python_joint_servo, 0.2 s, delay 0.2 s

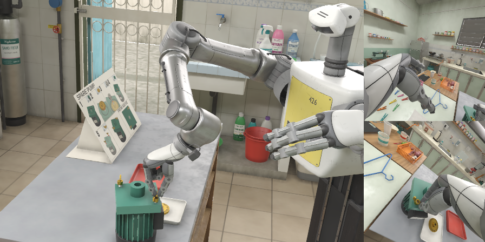R joints 107 24 -97 92 -106 84 -62, 582 48 182, -1 -1 -100, 89 -46 0, 0, tips 17 42 134, 18 58 135, 7 48 68, -11 46 61. L joints 13 63 56 122 -96 90 -124, 435 415 489, 53 -58 -62, -84 -43 -32, 104, tips 9 10 133, 25 -112 135, 7 -113 135, -11 -113 131. Torso joints 734. Base. Camera 856 1054 818, -29 -88 -38, -96 29 6
right.servo_j([1.865, 0.424, -1.689, 1.601, -1.846, 1.462, -1.076])
right.gripper.move(0.000)
right.move_thumb(0.017, 0.042, 0.134)
right.move_index(0.018, 0.058, 0.135)
right.move_middle(0.007, 0.048, 0.068)
right.move_ring(-0.011, 0.046, 0.061)
left.servo_j([0.226, 1.106, 0.981, 2.136, -1.681, 1.572, -2.173])
left.gripper.move(0.104)
left.move_thumb(0.009, 0.010, 0.133)
left.move_index(0.025, -0.112, 0.135)
left.move_middle(0.007, -0.113, 0.135)
left.move_ring(-0.011, -0.113, 0.131)
torso.move(0.734)
base.move(0.000, 0.000, 0.000)

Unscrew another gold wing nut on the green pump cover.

right.servo_j([1.867, 0.434, -1.685, 1.612, -1.851, 1.452, -1.086])
right.move_thumb(0.018, 0.049, 0.132)
right.move_index(0.019, 0.051, 0.134)
right.move_middle(0.007, 0.048, 0.067)
right.move_ring(-0.012, 0.047, 0.060)
left.servo_j([0.224, 1.105, 0.983, 2.137, -1.680, 1.573, -2.172])
